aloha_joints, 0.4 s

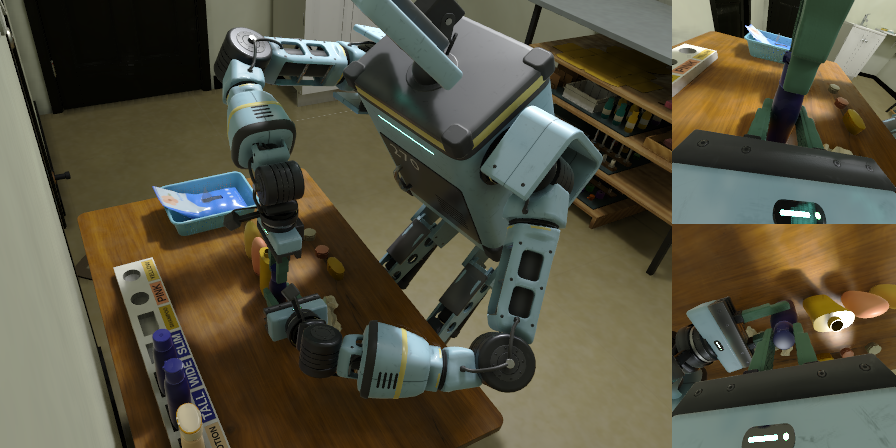R joints 138 6 -112 92 106 -70 89, 482 23 828, 0 0 -100, -16 -99 0, 26. L joints 70 32 -52 89 120 -60 100, 482 23 768, -16 -96 -24, -99 16 0, 32. Torso joints 321. Base. Camera 899 719 1598, -48 -61 -62, -82 57 7
[1.214, 0.560, -0.904, 1.559, 2.097, -1.040, 1.751, 0.29, 2.417, 0.101, -1.958, 1.598, 1.854, -1.217, 1.555, 0.24, 0.321, 0.000, 0.000, 0.000]

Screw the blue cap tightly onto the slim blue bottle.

[1.214, 0.558, -0.905, 1.557, 2.095, -1.036, 1.751, 0.01, 2.478, 0.069, -2.040, 1.593, 1.944, -1.137, 2.376, 0.00, 0.322, 0.000, 0.000, 0.000]
